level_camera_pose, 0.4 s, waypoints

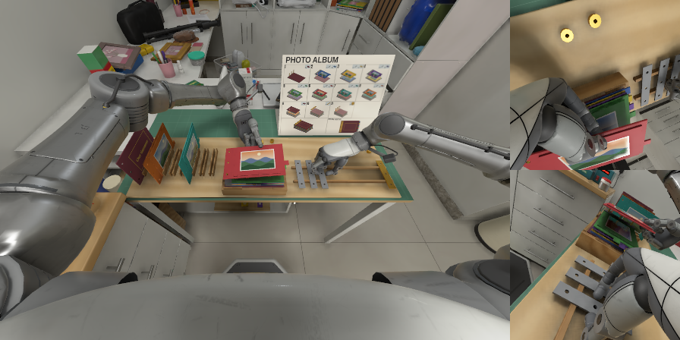R 244 517 342, -13 98 -12, -99 -13 2, 11, tips 17 32 123, 18 70 124, 7 47 80, -11 44 71. L 15 425 393, 37 -1 -93, -3 -100 0, 0, tips 17 -43 134, 18 -58 135, 7 -48 68, -11 -47 60. Base. Head 0 55. Camera 540, 0 82 57, 100 0 0
R561629335487598488401487502011t500500500i500500500m500500500r500500500 L504606348537499407497400500000t500500500i500500500m500500500r500500500 B500500500 E500500

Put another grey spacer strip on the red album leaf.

R561629335487598488401487502000t501506499i501493499m500500499 L504610348537498407497400501000t505471486i505527486m500500501
